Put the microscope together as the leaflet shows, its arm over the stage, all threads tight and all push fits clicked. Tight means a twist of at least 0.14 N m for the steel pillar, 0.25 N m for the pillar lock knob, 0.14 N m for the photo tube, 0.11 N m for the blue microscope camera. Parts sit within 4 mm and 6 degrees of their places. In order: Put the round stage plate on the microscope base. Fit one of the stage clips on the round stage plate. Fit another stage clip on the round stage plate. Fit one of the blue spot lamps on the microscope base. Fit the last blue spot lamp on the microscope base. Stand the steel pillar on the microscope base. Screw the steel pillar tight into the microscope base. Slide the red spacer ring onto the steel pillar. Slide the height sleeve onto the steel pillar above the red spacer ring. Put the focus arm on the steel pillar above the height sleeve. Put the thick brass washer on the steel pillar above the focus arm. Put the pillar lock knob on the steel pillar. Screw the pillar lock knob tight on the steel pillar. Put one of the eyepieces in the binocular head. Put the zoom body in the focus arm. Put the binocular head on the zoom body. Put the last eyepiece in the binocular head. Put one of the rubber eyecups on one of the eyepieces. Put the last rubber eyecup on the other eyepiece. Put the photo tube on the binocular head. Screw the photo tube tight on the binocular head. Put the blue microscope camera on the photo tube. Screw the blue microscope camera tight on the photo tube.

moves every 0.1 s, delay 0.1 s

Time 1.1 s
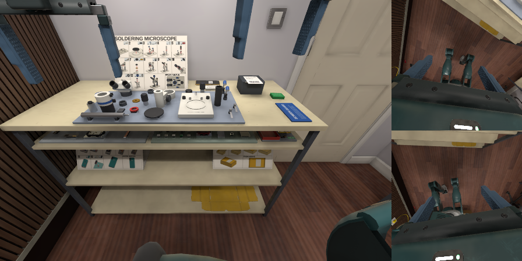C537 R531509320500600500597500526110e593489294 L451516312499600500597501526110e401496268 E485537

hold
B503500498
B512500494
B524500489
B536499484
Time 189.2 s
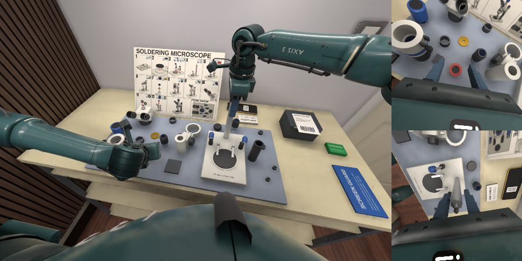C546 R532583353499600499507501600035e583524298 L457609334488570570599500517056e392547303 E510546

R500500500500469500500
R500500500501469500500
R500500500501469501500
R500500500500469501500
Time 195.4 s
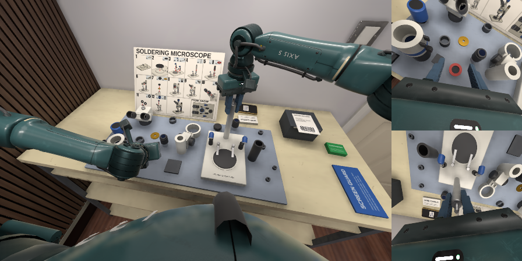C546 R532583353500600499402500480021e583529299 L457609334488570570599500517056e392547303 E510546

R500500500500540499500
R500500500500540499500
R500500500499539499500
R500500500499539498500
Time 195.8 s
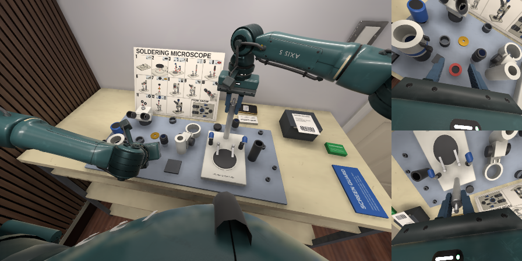C546 R532583353499600498408500538021e583529299 L457609334488570570599500517056e392547303 E510546

R500500500499540498500
R501500500499540498500
R501500500499540498500
R500500500498540498500
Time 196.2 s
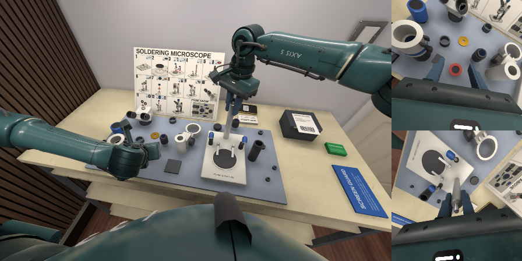C546 R532583353499600498445501583021e584528299 L457609334488570570599500517056e392547303 E510546

R500500499498540499500
R500500499498540499500
R500500499498540499500
R500500499498540499500
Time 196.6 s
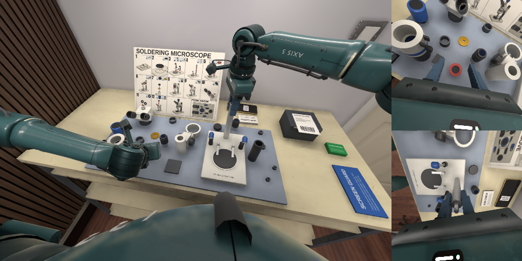C546 R532583353498600499502501600022e584527299 L457609334488570570599500517056e392547303 E510546

R500500499498531499500
R500500499498515500500
hold
hold
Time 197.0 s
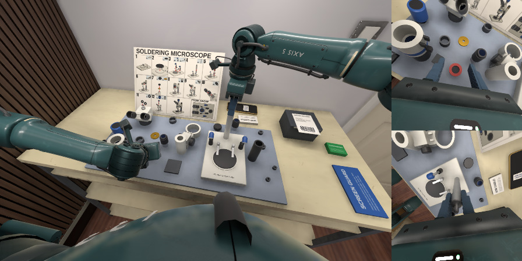C546 R532583353499600500537501593022e584526298 L457609334488570570599500517056e392547303 E510546

R500500500500500500515
R500500500500500500513
hold
hold
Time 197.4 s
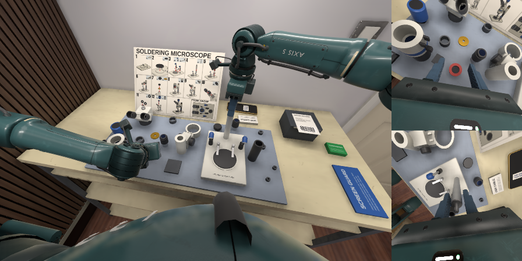C546 R532583353499600500537500593035e584526298 L457609334488570570599500517056e392547303 E510546

hold
hold
hold
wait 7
R500500500500493500500
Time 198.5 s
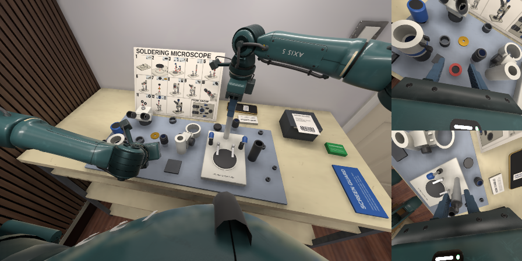C546 R532583353499600500537501593035e584526298 L457609334488570570599500517056e392547303 E510546

R500500500500481500500
R500500500500472500500
R500500500500469501500
R500500500500469501500
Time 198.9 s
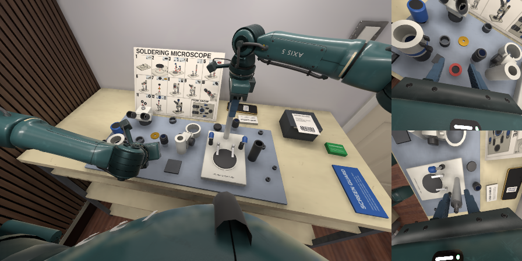C546 R532583353499600499507501600035e584527299 L457609334488570570599500517056e392547303 E510546

R500500500500469500500
R499500500500469500500
R499500499500469501500
R500500499501470501500
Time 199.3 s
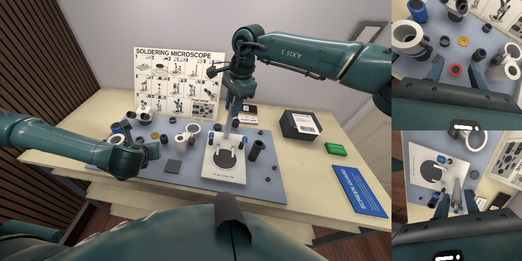C546 R531583353498600498461501592035e584528299 L457609334488570570599500517056e392547303 E510546

R501500500501470500500
R500500500500469500500
R500500500500469500500
R500500500500469501500
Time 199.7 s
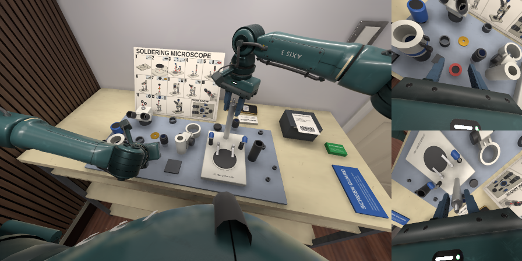C546 R532583353498600498424500565035e584529299 L457609334488570570599500517056e392547303 E510546

R500500500500469501500
R500500500500469500500
R500500500500469500500
R500500500500469501500
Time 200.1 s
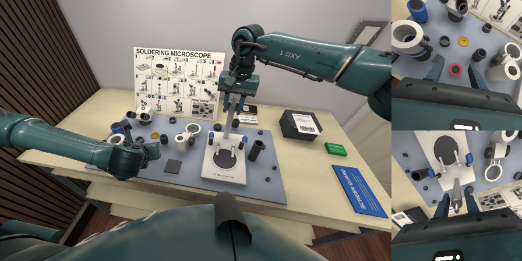C546 R532583353499600497403499524035e583530299 L457609334488570570599500517056e392547303 E510546

R500500501501470501500
R500500501501470500500
R500500500500469500500
R499500499500469500500
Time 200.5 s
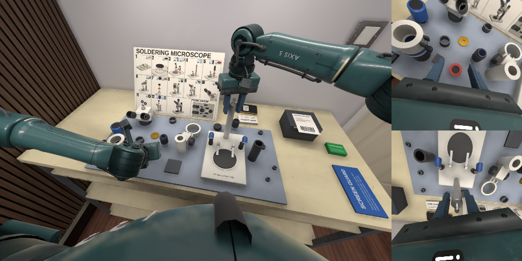C546 R532583353499600498402499478035e583531299 L457609334488570570599500517056e392547303 E510546

R500500499500469501500
R500500500500469501500
R501500501500469500500
R500500500500469500500
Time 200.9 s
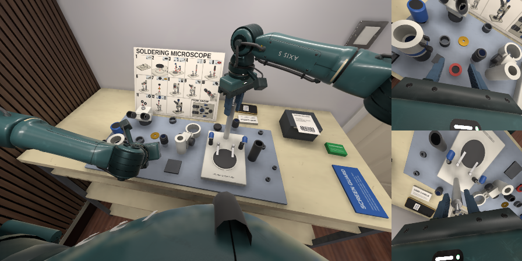C546 R532583353500600497423498437035e583531300 L457609334488570570599500517056e392547303 E510546

R500500500500470500500
R500500500500469501500
R500501500500476501500
R500501500500489500500
